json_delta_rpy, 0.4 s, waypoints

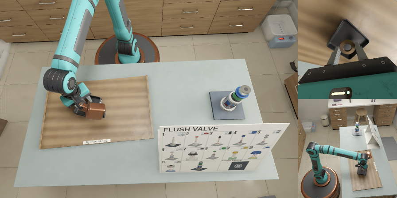R 453 -459 949, 0 0 -100, -2 100 0, 46. Base. Camera 868 -363 1688, -31 20 -93, 60 80 -3

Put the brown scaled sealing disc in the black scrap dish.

{"arm": {"position": {"x": -1.6, "y": 2.7, "z": -26.4}, "grip": 0.32}, "base": {"forward": 0.5, "left": -0.6, "turn_left": 0.0}}
